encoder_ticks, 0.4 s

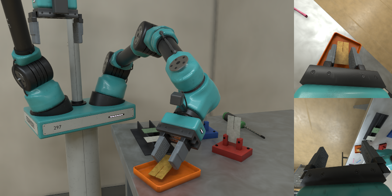R joints -14 17 98 -21 71 22, 562 -260 297, 0 0 -100, 0 100 0, 94. L joints -18 73 42 33 47 102, 835 -127 41, 21 -75 -63, -96 -27 -1, 36. Camera 1250 -475 303, -79 56 -23, 58 81 0
1887,2247,3164,1813,2853,2300,94,1844,2878,2529,2418,2586,3210,36

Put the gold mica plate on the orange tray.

1887,2247,3164,1813,2853,2300,94,1847,2886,2530,2423,2580,3201,33
